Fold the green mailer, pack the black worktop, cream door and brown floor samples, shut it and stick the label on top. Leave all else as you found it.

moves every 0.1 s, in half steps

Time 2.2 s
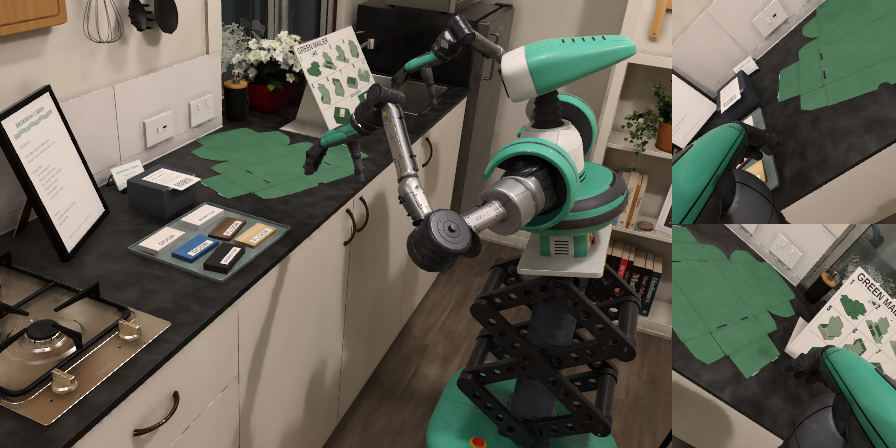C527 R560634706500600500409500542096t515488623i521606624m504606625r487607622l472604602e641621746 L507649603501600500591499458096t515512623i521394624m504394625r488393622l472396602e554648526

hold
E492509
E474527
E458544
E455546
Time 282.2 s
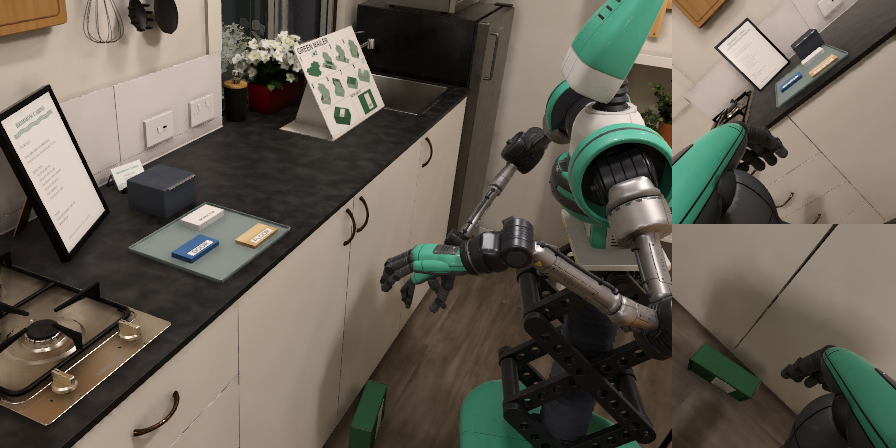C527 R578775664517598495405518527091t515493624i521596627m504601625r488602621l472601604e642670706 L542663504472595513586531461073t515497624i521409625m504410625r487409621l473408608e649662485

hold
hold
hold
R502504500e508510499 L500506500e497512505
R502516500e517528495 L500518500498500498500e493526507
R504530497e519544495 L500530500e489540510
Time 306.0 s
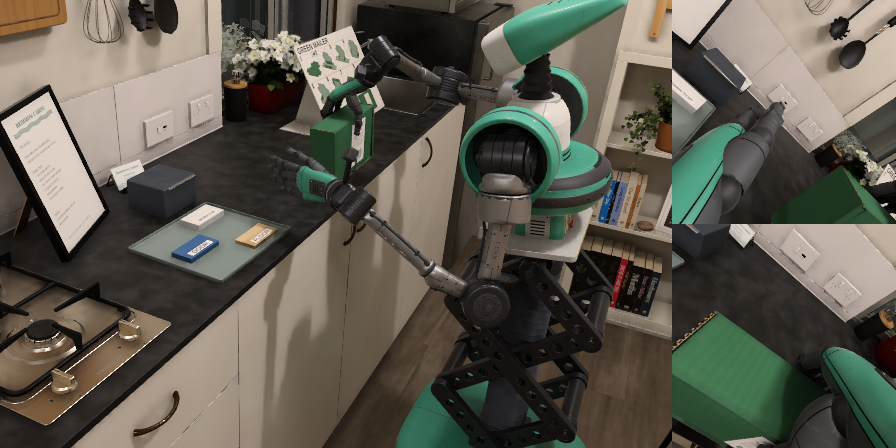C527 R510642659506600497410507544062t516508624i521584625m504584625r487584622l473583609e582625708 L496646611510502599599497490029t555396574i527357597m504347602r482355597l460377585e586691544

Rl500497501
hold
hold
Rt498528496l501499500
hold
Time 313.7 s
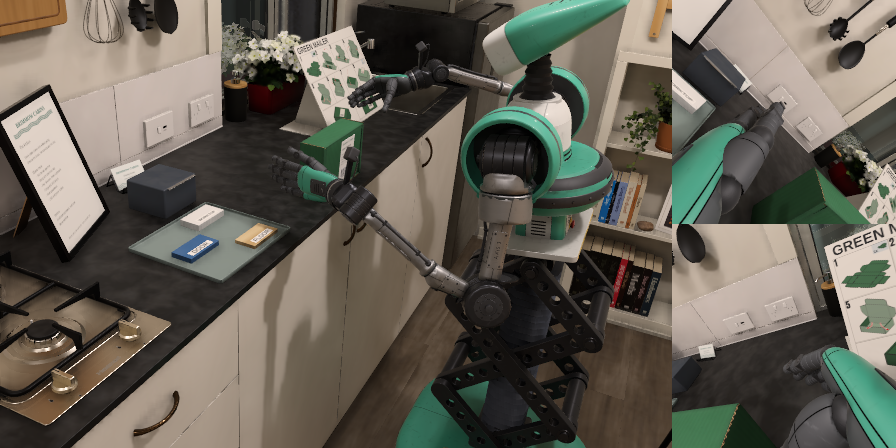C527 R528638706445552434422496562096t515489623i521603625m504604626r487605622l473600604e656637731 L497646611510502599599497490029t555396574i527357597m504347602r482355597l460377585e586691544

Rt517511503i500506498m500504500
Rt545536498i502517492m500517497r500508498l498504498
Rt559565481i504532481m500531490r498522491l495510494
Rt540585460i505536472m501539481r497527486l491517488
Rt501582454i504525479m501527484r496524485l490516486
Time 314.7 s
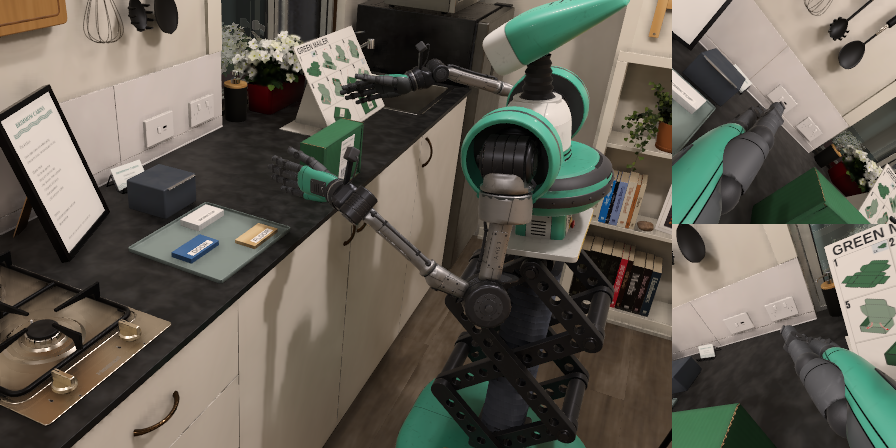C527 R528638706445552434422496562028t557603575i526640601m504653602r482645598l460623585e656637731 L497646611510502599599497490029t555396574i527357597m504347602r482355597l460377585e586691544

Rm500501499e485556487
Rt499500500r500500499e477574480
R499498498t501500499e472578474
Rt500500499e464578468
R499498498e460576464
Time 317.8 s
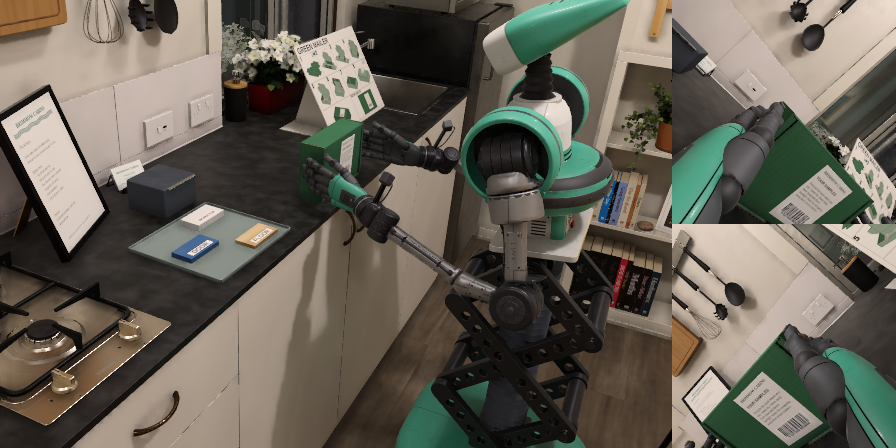C527 R533660669427495432433484572028t555604574i526640601m504653602r482645597l460623585e663689668 L515660634512494599598516489030t555396574i527357597m504347602r482355597l460377585e601689539

hold
Ri500503496
hold
R499500498 L501498502
R498500496 L503498505
R498500496i501502497 L503500505
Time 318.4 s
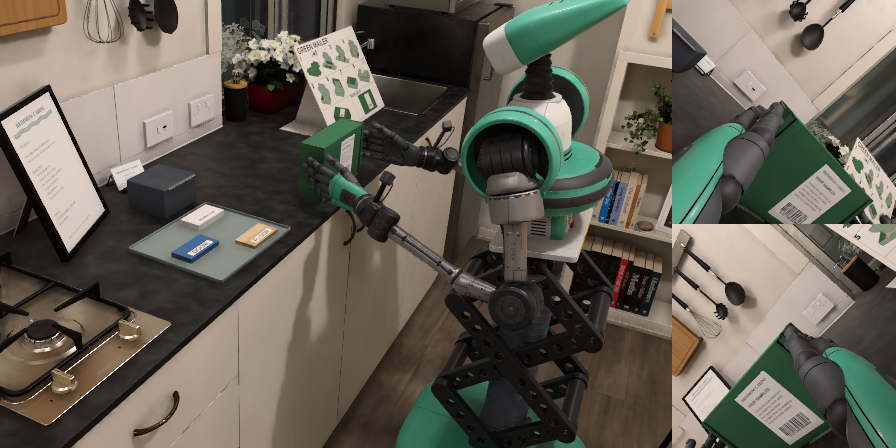C527 R532660669427495432433484572028t555604574i526641600m504653602r482645597l460623585e663689668 L515660635512494599598516489030t555396574i527357597m504347602r482355597l460377585e601689539

R498500496i501503497 L502500504
R497498495i501503496 L502500504
R497498495
Ri500502496 L501500502
R498500496i500503496 L502500504
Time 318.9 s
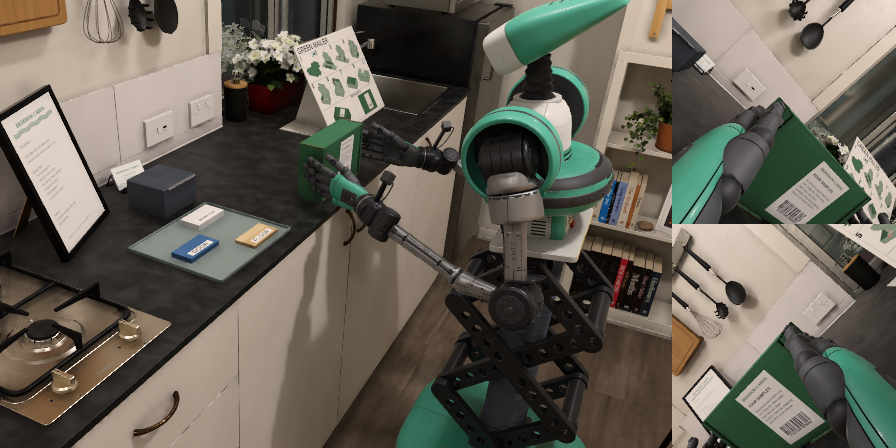C527 R532660668427495431433484572029t555604574i527642599m504653602r482645597l460623585e662689667 L516660635512494599598516489030t555396574i527357597m504347602r482355597l460377585e601689539

Ri500503495
Ri501503495
Ri501502495
Ri501503494
Ri500502497
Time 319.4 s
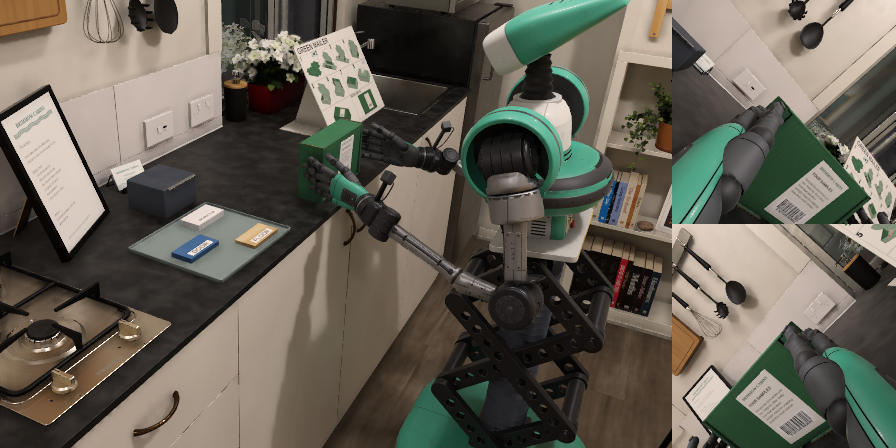C527 R532660668427495431433484572030t555604574i527644595m504654601r482645597l460623585e662690667 L516660636512494599598516489030t555396574i527357597m504347602r482355597l460377585e601689540

R499500498i500499502 L503500501
R497500495m500500501 L504500505
R497498495 L503498505m500500501
R497498495r500499501 L503498505i500501501
R497498495m500497503 L503500505
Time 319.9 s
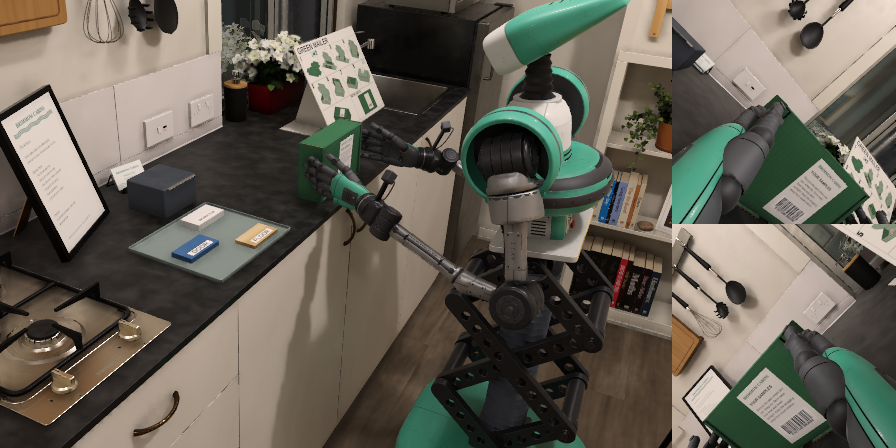C527 R531660667427495432433484573031t555604574i527644596m504655600r482645596l460623585e662690665 L516660636512494599598516490031t555396574i527356596m504345600r482355597l460377585e601689540

R499500494i499499501m500496504r500499502 L503500505
R499500494r500500501 L503500505i500501502m500502502
R496500493m500498502r500499502 Lr500501501
Rm500497503 L504498507
R496498493i500499502r500499501 Lm500502502
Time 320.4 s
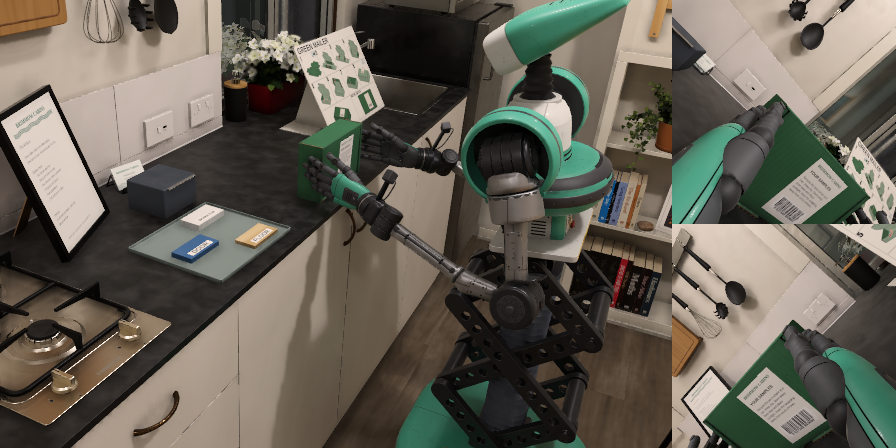C527 R531660666426495433434483573031t555604574i527644595m504655600r482646596l460623585e661690664 L516660637511494599598516490032t555396574i526355595m504344599r482354596l460377585e602689541

Ri500498502m500496504 Lm500503503r500502502
Ri500498503 L505500506m501504504
R499500494i500497503r501498503 Lm501504505r500502503
Rr501497503 Li501503503m501504504
Ri500499501r501498503 Lm500504505r500503504
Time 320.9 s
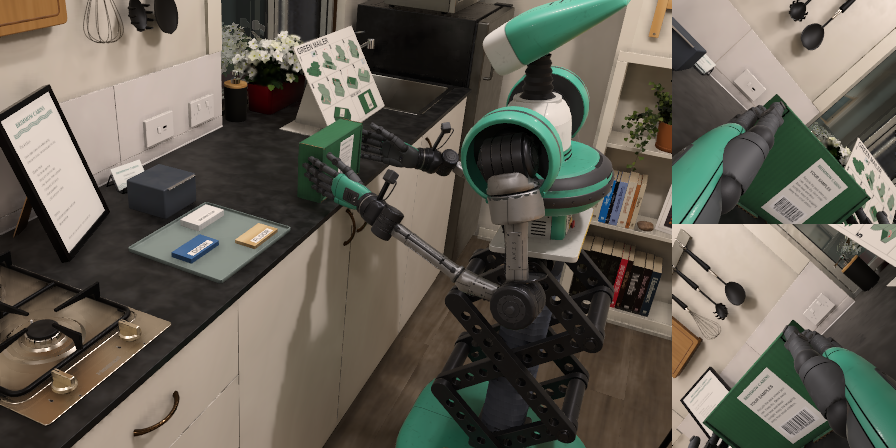C527 R531660666426495433434484574031t555604574i527644596m504655599r482646596l460623585e661690663 L516660637510494599598516491031t555396574i527355595m504345599r482354596l460377585e602689541

Ri500497503m501496505r500499501 Li501503504m500505506
Rm500497504r500497503 Li500504504m500504505
R493492495497496495500m500496506r500494506 L500492509497506495500i500504504m500505506
R484482495494496487500i500497504m500495506r500497503 L494482514494506487500i500503503
R479474497490494480500m501495506r501493506 L488474517490506480500i500504504m500506506
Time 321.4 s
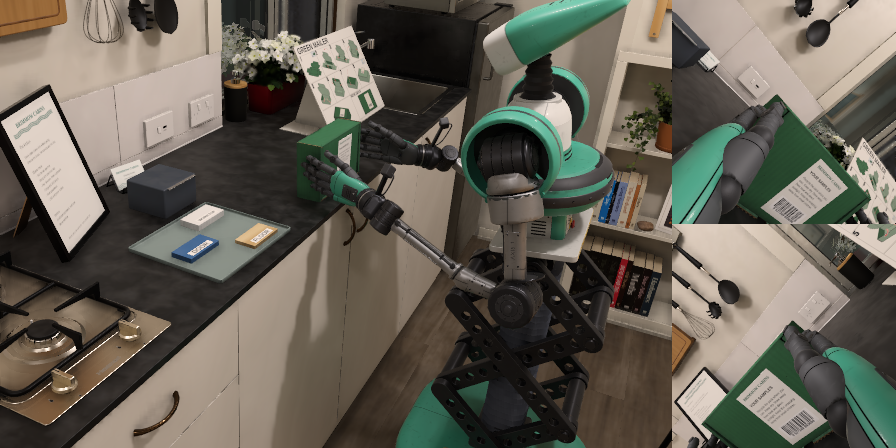C527 R529658667425497434434489575030t555604574i527644597m504654601r482645598l460623585e658691657 L515658638510496599599510491031t555396574i526355595m504345600r482354596l460377585e601690543

R476470501489494477500i500497503m501496505r500498501 L485470519489506477500m501507507
R473470504488492475500m501495506r500498501 L484470521488506475500i501504505
R470470503486492476500m501496504r500498500 L481470525488506475500i501504506r501504503
R469472504485492474500r500498500 L477470525487506473500i501505506m501507508
R466470503486494471500i500497503m501496504r501495503 L475468526486506471500
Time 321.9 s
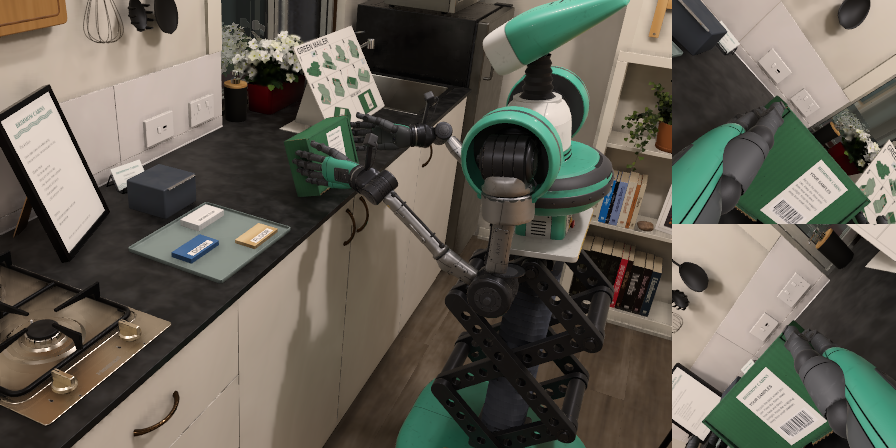C527 R524652670425505434434511575030t555604574i527644596m504655600r482645596l460623585e640693649 L509652641509504600599489491031t555396574i527356596m504346600r482355596l460377585e593693557

R500500500500500500500m501494507r500497501 L500500500500500500500i501504504m501507508r501502503
Ri500496504r500501498 Li500504504r500501501
Ri500498503m501495506 Lr500501501
R498502496r500501501 Li500502502r500499499
Rm500495505r500501501 L502496504500502500500m501504505
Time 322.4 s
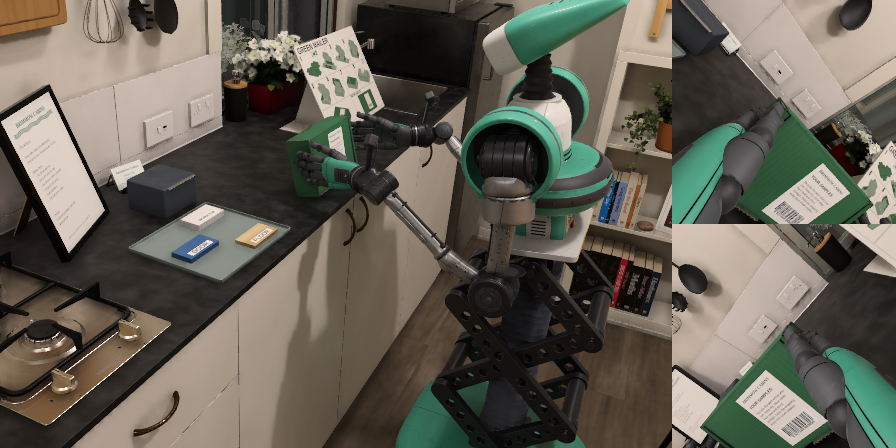C527 R524652670425506435435510576029t555604574i527643598m505654602r482646595l460623585e640693649 L509652641508504600599489493028t555396574i527358599m504348604r483357599l460377585e594693557

R500500500500500500500i500498502m500494505r500500502 L501496502i501501501m501504504
Ri500499501r500499501 Li501500501m501503504
R501498497m501497503 L502498504i501500500m501504504
Ri500501500m501496504 Lm501503503
Ri500501499 Li500500499m501506506
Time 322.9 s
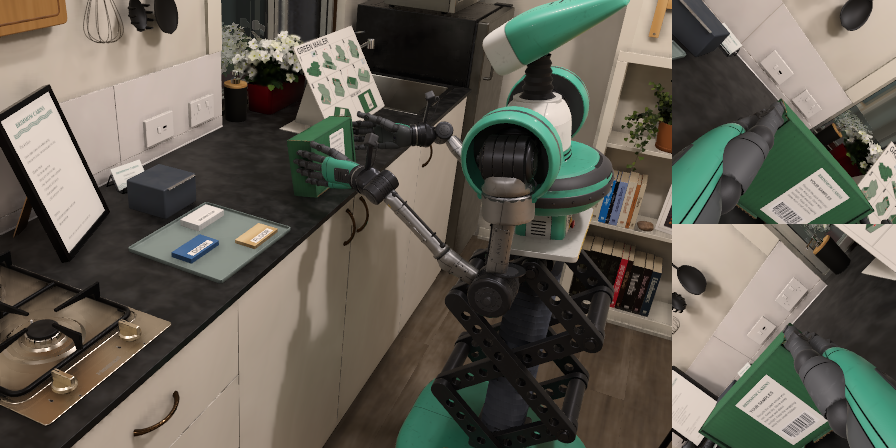C527 R524652671424507435436510576028t555604574i527643598m504652603r482644597l460623585e640693649 L509652640508504600599488493027t555396574i527360601m504349605r483356598l460377585e594693558

Rm501497504 Li500499498m501503503
R502500495498494501500i500500499e504502518 L502500499503508501500m501502502e486500480
R505500497496484502500i500501499m501497503e513506558 L503500492503516501500i500498497m501502502e463494447
R510500502498476501500m501497503e520506595 L502500486502524499500m501502501e448490430
R512500505498472501500e524500608 L499498485504526498500i500497496m501502501e449488441
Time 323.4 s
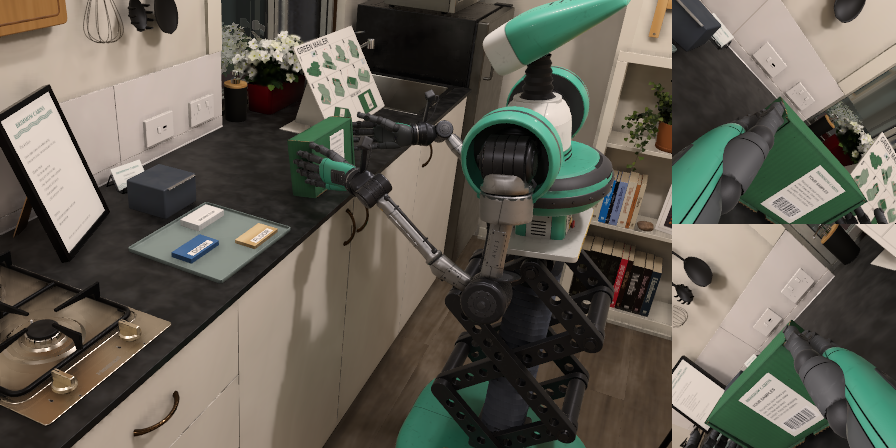C527 R526652671429505430430510571030t555604574i527644596m504654601r482645597l460623585e643694659 L509652638516503599598489485028t555396574i527359600m504348604r483356598l460377585e588693549

R511500508496472502500i500500499r500501500e524492608 L497498486504526498500i500497496m501501501
R512500510496472502500i500499501e523484607 L499498485504528498500i500497496m501502502
R507498514495472498500i500499500m501495506r500500501e510478598 L493494486502528495500i500498495
R501490520491472491500i500499501m501494507r500499501e485480583 L483488488498528487500i500498495m501503504
R490484521488476484500m500493508e464482567 L475482494495522480500i500496493
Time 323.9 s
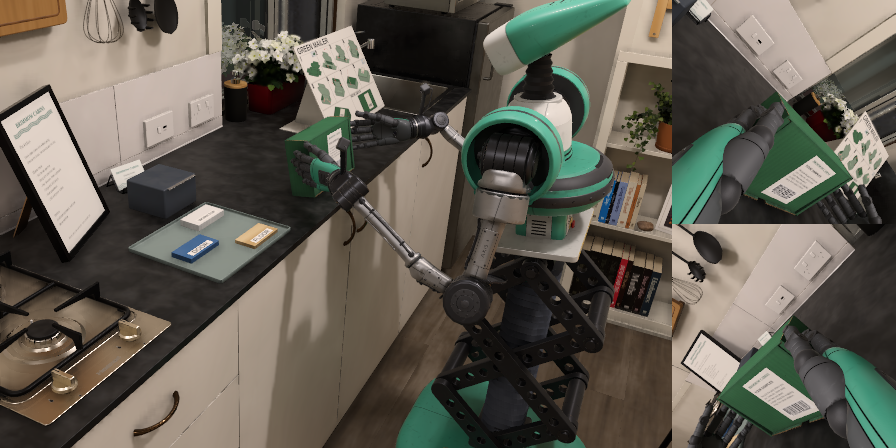C527 R528651676447503415416516552030t555604574i527643597m506655600r482645598l460623585e646690683 L507651634538501592591483462031t555396574i527356595m505345600r483355597l460377585e576689542

R479480517486486480500e454484552 L473478504491514478500i500499500
R473478513487494478500m499493508 L473476513490506476500m500505505
R471480510488496475500m498493507 L473478518488504475500i500503505m499505505
R468482511487496473500 L469480519487502473500m499505506
R464482513486496471500 L466480521486502471500i500501501m499505506
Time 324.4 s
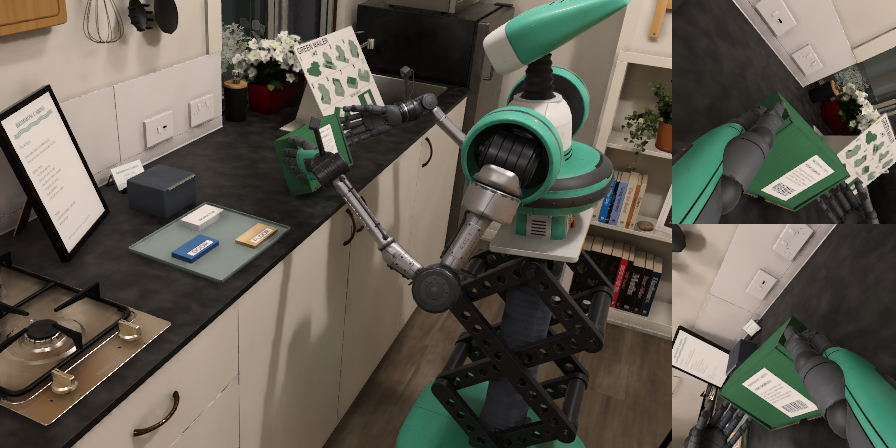C527 R521646680450503413421539547029t555604574i527643597m506653602r482645597l460623585e634686695 L499645637541501591583459463031t555396574i527356597m505345600r483355597l460377585e560684543

R460484513485496469500m497494507 L464484522488502470500m499506507
R458488514482496469500m497494507 L462486523487504469500
R458490514481496467500m497494507 L461488526486504467500
R456494515481496467500m496494506 L460490527483502466500m498507507
R456496515481496467500 L460496527485502465500m497507507
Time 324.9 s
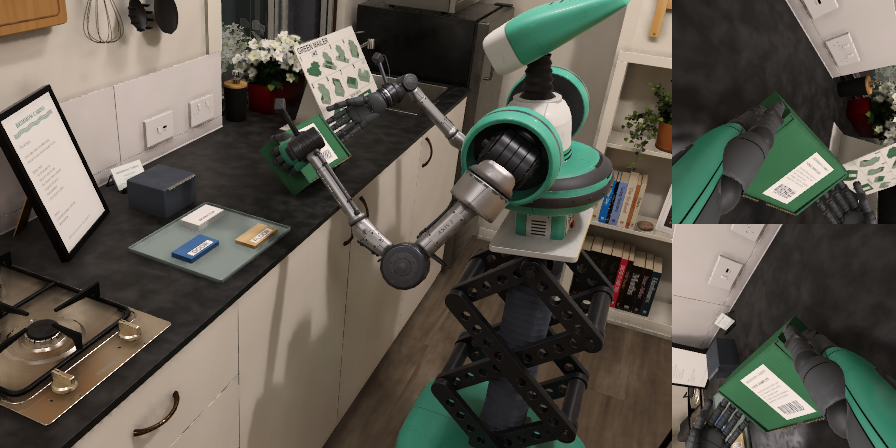C527 R510643686452505413435566539029t555604574i527643597m504653602r482645597l460623585e618677703 L488643642541503591568433471030t555396574i527357597m504346601r483355597l460377585e544675548

R456498515481496467500m497494506 L460498527486502467500m498507508
R456502515482498469500m498494506 L460500527486502467500
R456504515482498469500 L461502526486502467500m500507508
R456506515482498469500 L463506525487502469500
R458508514483498470500m500495506 L464508527489502468500m501507508
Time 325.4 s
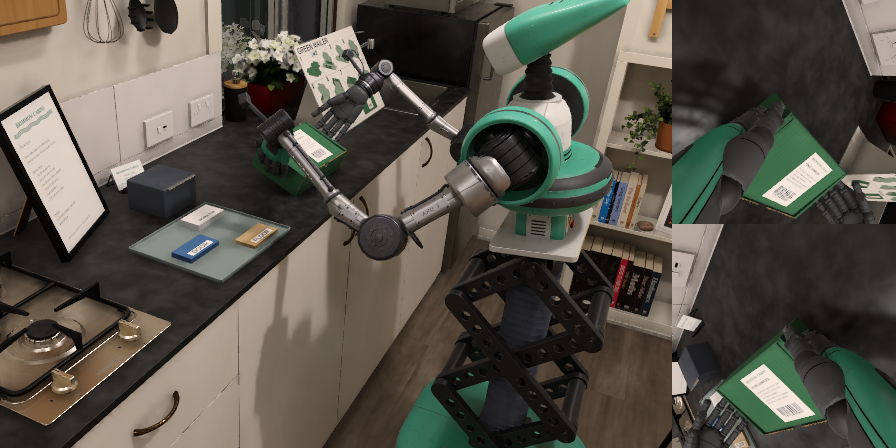C527 R499644691453506412458586528029t555604574i527643597m502653602r482645597l460623585e604666707 L477644648542504591546413482030t555396574i527357597m503346601r483356598l460377585e532664557

R461512512484498472500m501495506 L466512526489502470500m501508508
R463514511482498473500m502495506 L469514522488502470500m502508508
R466514512483498475500 L470514521489502472500m502507507
R469514509486498476500m502495505 L473514522489500474500m502507507
R472516507487500478500m502495505 L478514520491500478500
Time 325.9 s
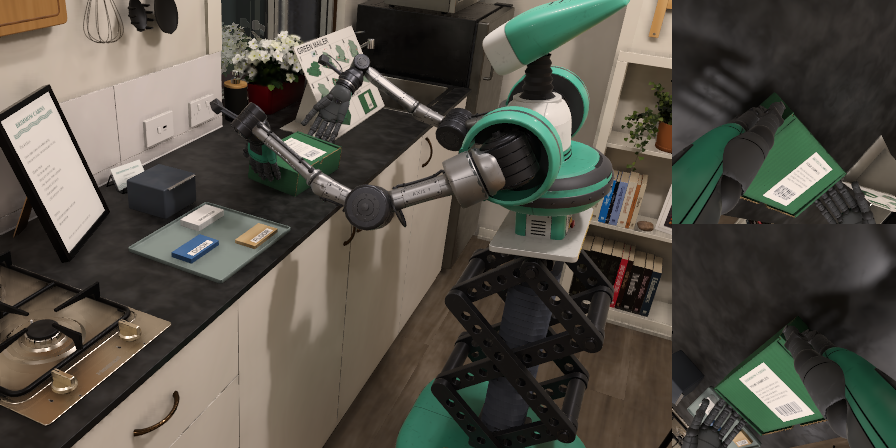C527 R491649696455506411480597517030t555604574i527643597m503654602r482645597l460623585e592655706 L468648652543505590524403493030t555396574i527357597m505347602r483356598l460377585e525653567

R474514506487500482500m502495505 L481514516494500478500
R482512504489500487500m502494506 L486512513496502482500m500507507
R490504498495500494500 L494504510
R496502495m502494506 L502500508
Rm502495506 Lm500507507
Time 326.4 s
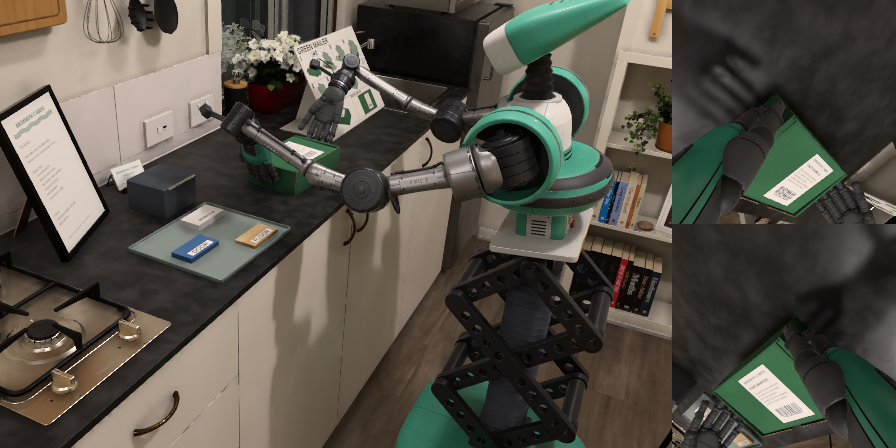C527 R488651697455507411489599513029t555604574i527643597m504653602r482645597l460623585e587649705 L465650653544505590515401498029t555396574i527357597m505348603r483356598l460377585e522646573

R497500495m502494506 L504500507504500498500
R501498502m502495506 L501500502
R507498514 L495500489
R518486518m501496505 L491492478
R529464506m500497503 L495476471m499503504
R534448492m499503496 L505462469m499495496
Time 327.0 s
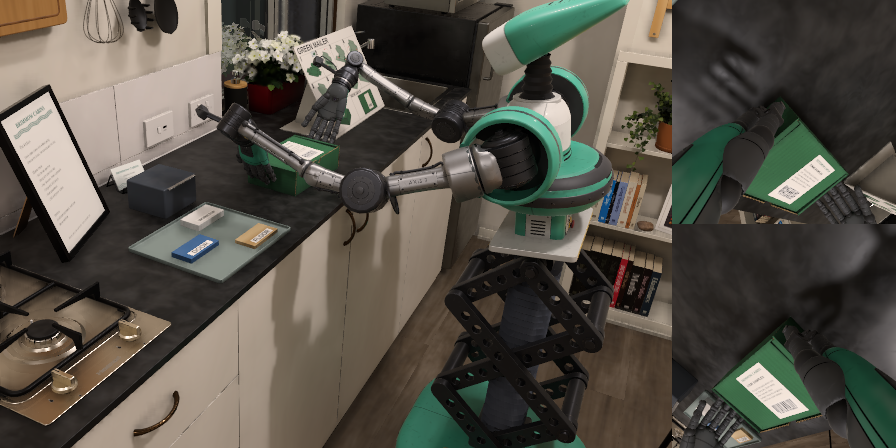C527 R491647700455505411488599512027t555604574i527643597m506648608r482645597l460623585e589650707 L464649650544504590515401497026t555396574i527357597m505354610r483356598l460377585e522645571

R535440485m499505495 L517448467504500503500m500493493
R527452487m499505495 L529444464506500508500
R513474491 L540450454511500519500m500497496
Rm499500499 L548456448515500526500
Rm500500499 L552458443517502530500
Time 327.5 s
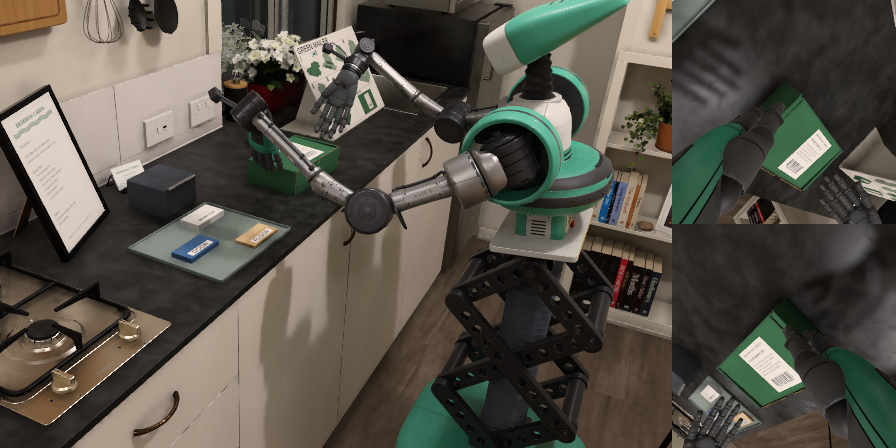C527 R497638697455505411488599512029t555604574i527643597m505652604r482645597l460623585e591650708 L472636639543503590526404490030t555396574i527357597m504347602r483356598l460377585e525653560

Rm500500499 L556460441518502531500
Rm500499500 L556460441519502531500
Rm500503495 L551462446519502529500
L541468453515502526500
L530478465512502519500
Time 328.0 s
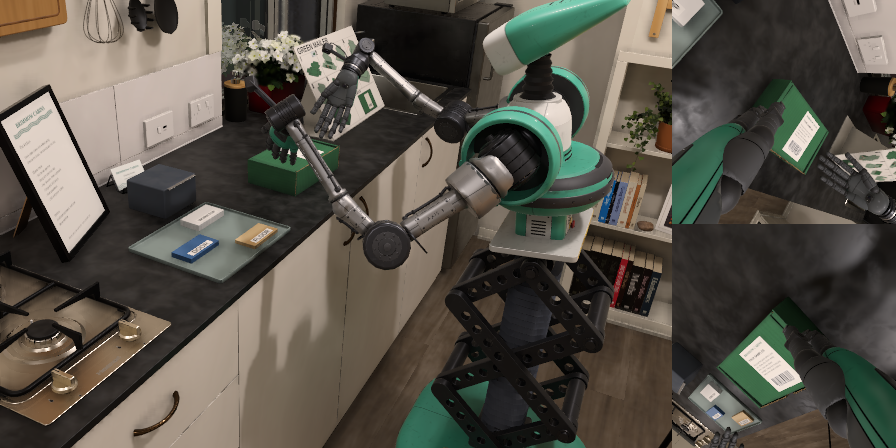C527 R497638697455505411488599511027t555604574i527643597m505649607r482645597l460623585e591650708 L485626625543501590550417477030t555396574i527357597m504347602r483356598l460377585e533663546

L516488483
hold
Rm500499500
Rm500503496
Rt502499501i500499502m500504495
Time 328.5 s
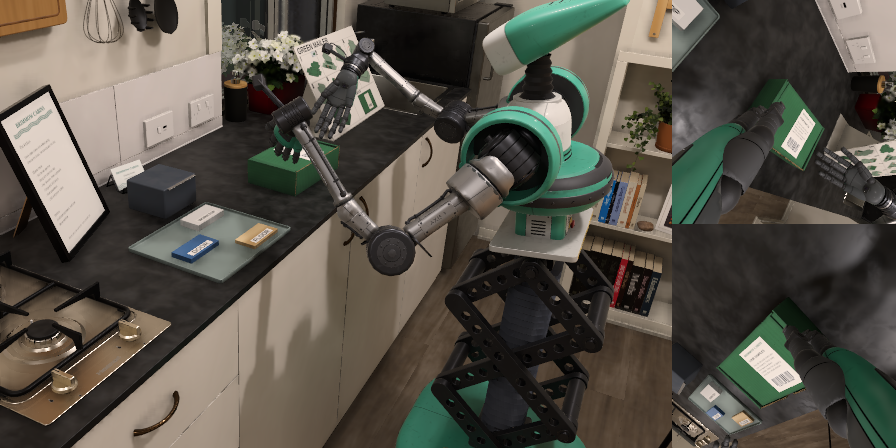C527 R496638697455505411488599511027t555604574i527643597m505648608r482645597l460623585e591650708 L487625623543500590553419474030t555396574i527357597m504347602r483356598l460377585e534665545

Rt517484510i498492509m500500499r500498502
Rt522456529i496481518m500485511r502490510l502497503
Rt504427543i495473521m499470516r503478518l504495507
Rt462410542i496474517m499466514r504471519l508489512
Rt441423524m500473507r503473514l509487512
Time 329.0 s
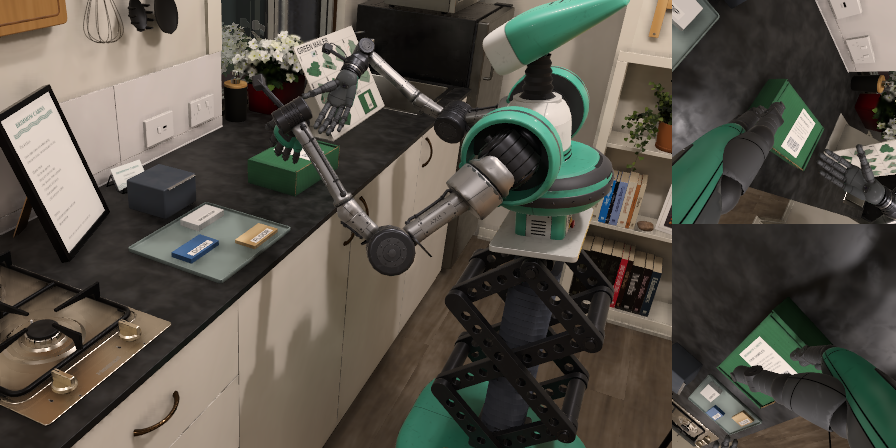C527 R496638697455505411488599511058t574551609i522621617m504627621r485630611l463620589e591650708 L487625623543500590553419474030t555396574i527357597m504347602r483356598l460377585e534665545

Rt455454506i499489505m500485502r502482507l506491508
Rt475478497r501492503l503494505
Rt490492498m500498500l502496503
Rt494502500i500497501m500498500r500497500l502495503
R499500498507494501500t497505501i500495502m500494501r500495500l502494503
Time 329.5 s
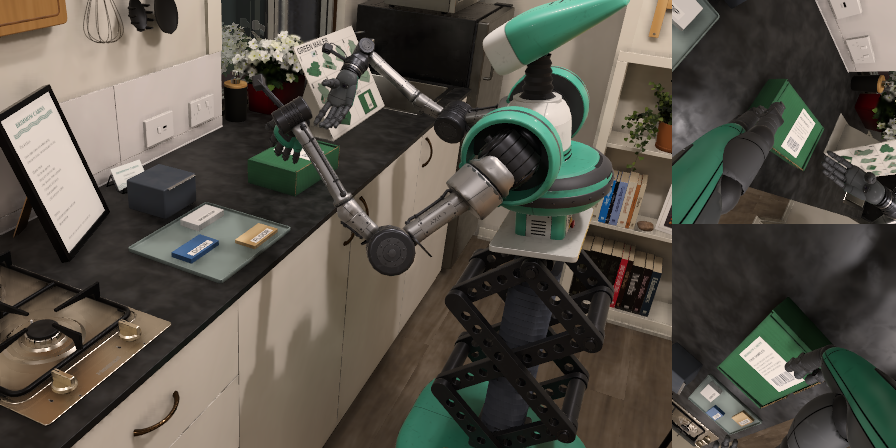C527 R496638697455505411488599511096t516489623i521606624m504606625r487607622l471605602e591650708 L487625623543500590553419474030t555396574i527357597m504347602r483356598l460377585e534665545

R495500494517490503500t499506501i500495501m500495500r500495500
R492498488527484505500t500507501i500493501m500495500r500495500l500498501
R491498487531482505500t500505500i500495500m500496500r500495500l500498502
R490500485534482506500t500504500i500496500m500495500r500495500l500494504
R490500485534482506500t500503500i500496500m500495500r500495500l500496502
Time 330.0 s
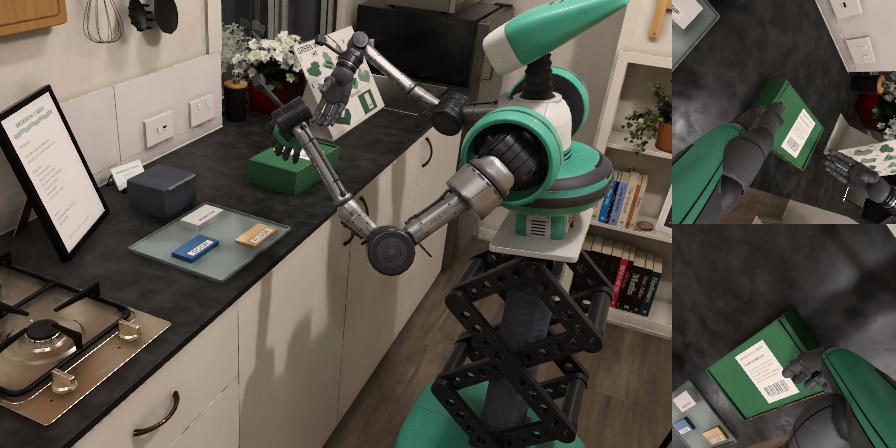C527 R495639694467524409481593531084t515499625i521597625m504598625r487598621l472599605e587644708 L487625623543500590553419474030t555396574i527357597m504347602r483356598l460377585e534665545

R491500487534480506500t500504500i500495500m500495500r500495500l500499500
R491498487536480505500t500504500m500495500r500495500l500498501
R492500484536482505500i500496500m500495500r500495500l500495502
R491500482534482506500t500504500i500496500m500495500r500495500l500494502
R491500482533480504500i500496500m500495500r500495500
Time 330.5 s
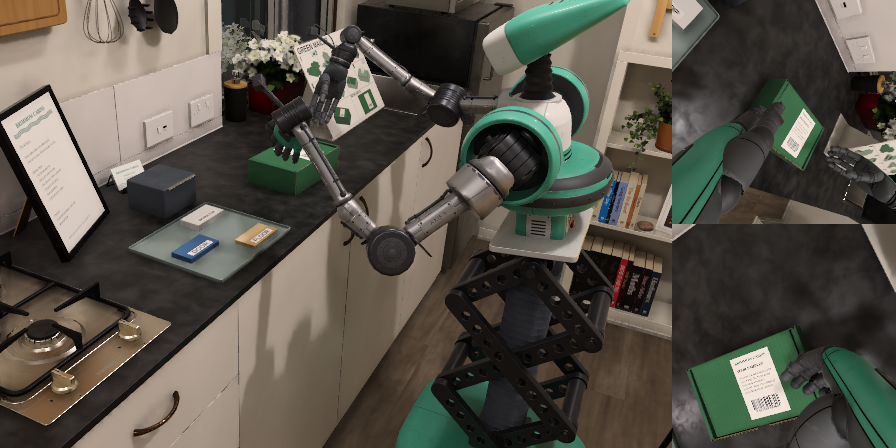C527 R493640691481551416470578554072t515504625i521590626m504590625r487590621l473590609e584638707 L487625623543500590553419474030t555396574i527357597m504347602r483356598l460377585e534665545

R490498485533480504500t500504500i500496500m500495500r500495500l500495500
R492500484534482506500t500503500i500496500m500495500r500495500l500496500
R491500482534482506500t500503500i500496500m500495500r500495500l500496500
R491500482534480506500t500504500i500496500m500495500r500495500l500495500
R491500482534480506500i500495500m500495500r500495500
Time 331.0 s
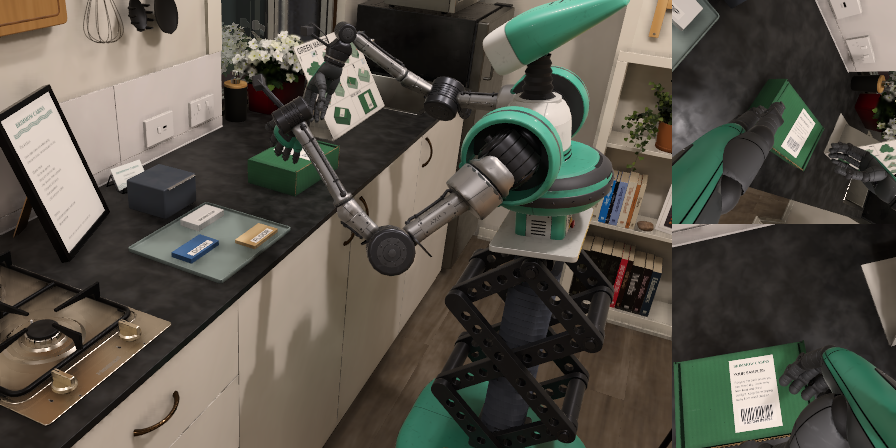C527 R491641687492574433456558569060t515509625i521584625m504583625r487583621l473583609e580633704 L487625623543500590553419474030t555396574i527357597m504347602r483356598l460377585e534665545

R489504483534482506500t500504500i500495500m500495500r500495500l500496500
R483506484532482506500t500504500i500495500m500495500r500495500l500496500
R480508486532480506500t500504500i500495500m500495500r500495500l500496500e491482491
R479510484534480506500t500504500i500495500m500495500r500495500l500496500e494472496
R478510486534482506500t500504500i500495500m500495500r500495500l500496500e493474495
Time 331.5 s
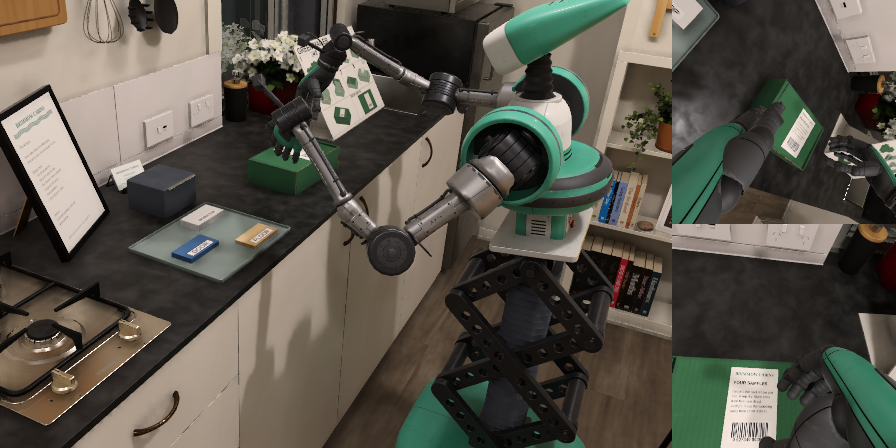C527 R487644683498590457441533573046t515514625i521576626m504575625r487575622l473576609e578628702 L487625623543500590553419474030t555396574i527357597m504347602r483356598l460377585e534665545

R478512486534482506500t500505500i500495500m500495500r500495500l500495500
R478512486534480506500t500505500i500495500m500495500r500495500l500495500
R480512486534480506500t500505500i500495500m500495500r500495500l500495500
R479512484534482506500t500505500i500494500m500495500r500495500l500495500
R479512484532482506500t500505500i500494500m500495500r500495500l500495500
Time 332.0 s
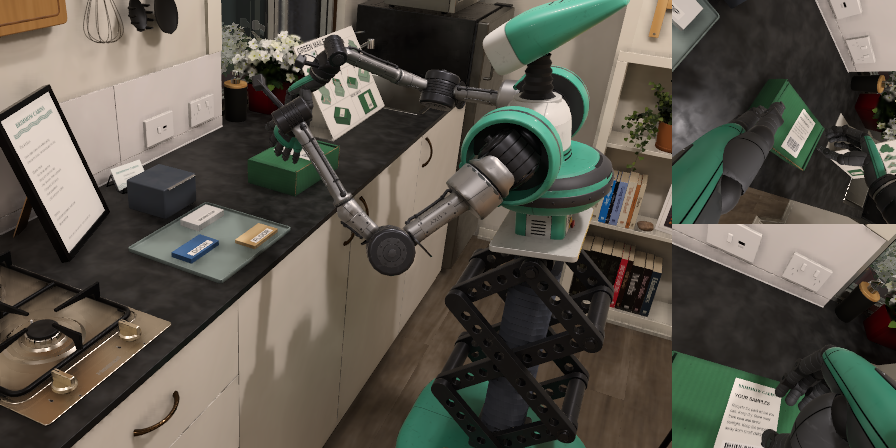C527 R481648681498599487427508568032t515521625i521569626m504567625r487567621l472569609e575625698 L487625623543500590553419474030t555396574i527357597m504347602r483356598l460377585e534665545

R480518487527484505500t500506500i500494500m500495500r500495500l500495500
R485524492521488503500t500506500i500494500m500495500r500495500l500495500
R490528498513494503500t500506500i500494500m500495500r500495500l500495500
R494528501t500506500i500494500m500495500r500495500l500495500
R496528502t500506500i500494500m500495500r500495500l500494500
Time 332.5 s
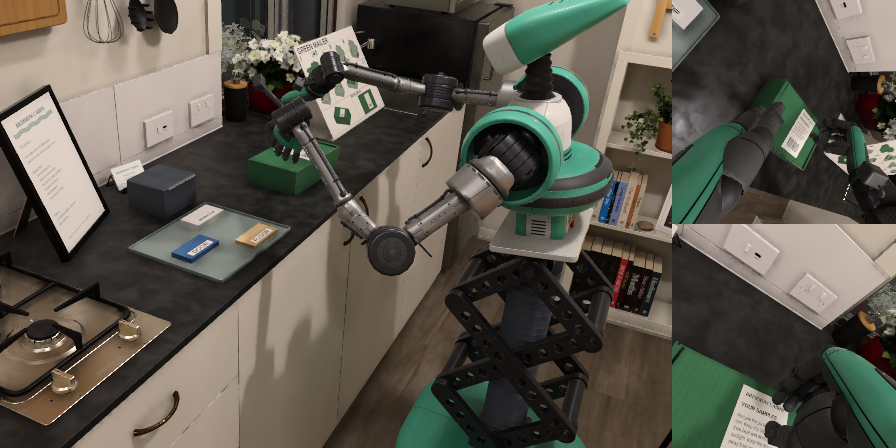C527 R477654680496600503421495562015t515530625i521559626m504560626r487560622l472561609e574627696 L487625623543500590553419474030t555396574i527357597m504347602r483356598l460377585e534665545

R498528501500500500500t500506500i500494500m500495500r500495500l500494500
R498518501t500506500i500494500m500494500r500495500l500494500
Rt500506500i500494500m500494500r500495500
Rt500506500r500496500
Rt500506499
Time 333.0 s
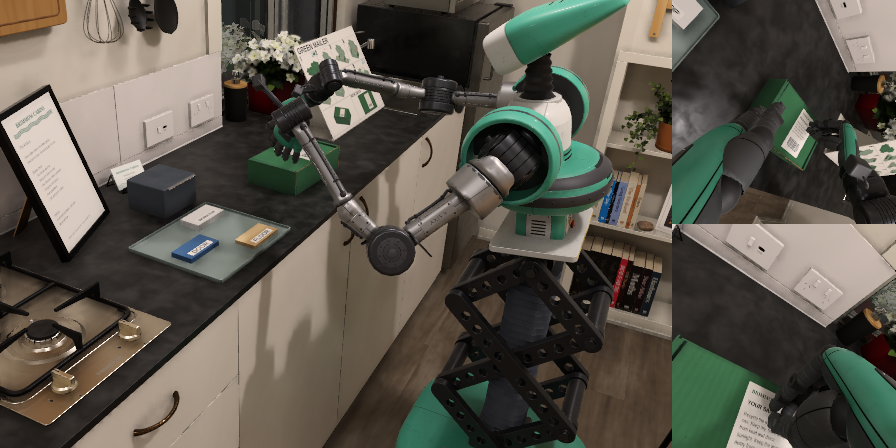C527 R476658680496600503421495562000t515538625i521551626m504551626r487552622l472553609e574629696 L487625623543500590553419474030t555396574i527357597m504347602r483356598l460377585e534665545

Rt500505498i500497499m500498499
R499506503t500509497i500496499m500497499
R497514504500498500500t500505498i500498499m500499499
R495520504i500498499
R495518504
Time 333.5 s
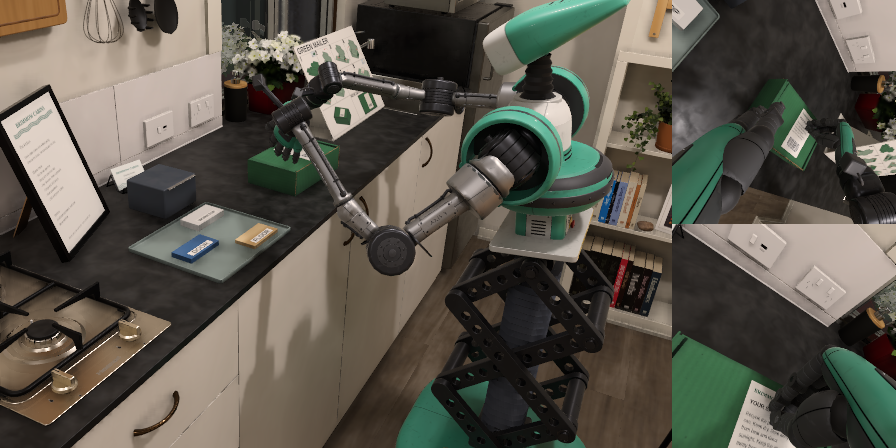C527 R476660681496600503421495561000t515541624i521551626m504550625r487551622l472553609e575630696 L487625623543500590553419474030t555396574i527357597m504347602r483356598l460377585e534665545

R496512502
Rm500499500
hold
hold
R500500500
R500506500
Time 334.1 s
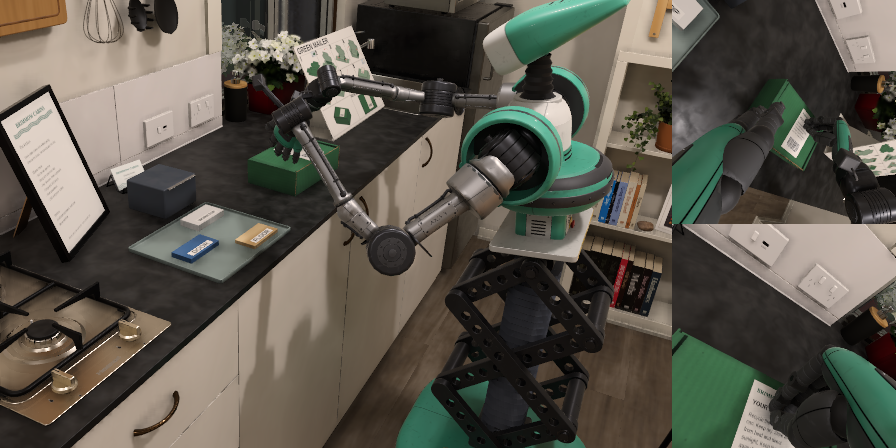C527 R475662681496600503421495561000t515541624i521551626m504550625r487551622l472553609e575631696 L487625623543500590553419474030t555396574i527357597m504347602r483356598l460377585e534665545

R500512500
R500516500t501507498i500496498
R500522500t502519493i499489496m500496498
R500526500t504530486i498483492m501492496
R499528503t505531483i498482491m501492495
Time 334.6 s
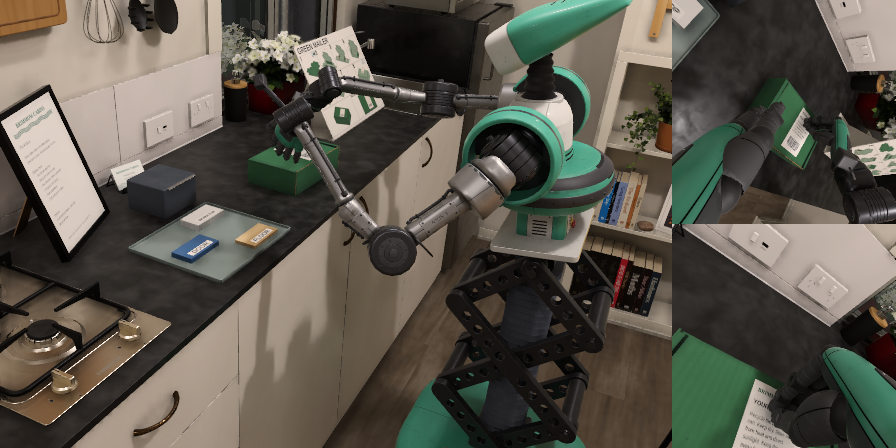C527 R475662681495600503421494561000t514544623i522550625m504549625r487551622l472553609e575632696 L488625622543500590553419474030t555396574i527357597m504347602r483356598l460377585e534665545

R498530501t505529484
hold
R501532502
hold
R501534502
hold
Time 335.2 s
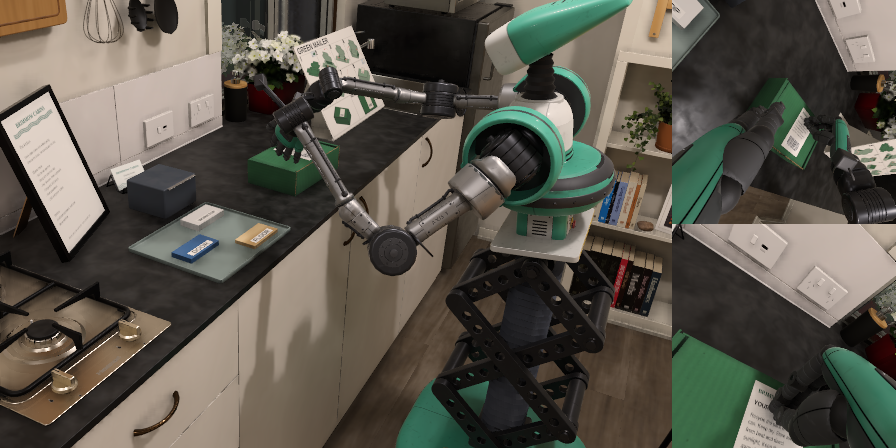C527 R475662681494600503421493561000t514546622i521550625m505550625r487551622l472553609e575632696 L488625622543500590553419474030t555396574i527357597m504347602r483356598l460377585e534665545

hold
R498500501t505526485m499492496
R502494499t504519489i499487494m499494497
R509482496t502510495i500491497m499497499
R522474487t501501499i500496499m500499500
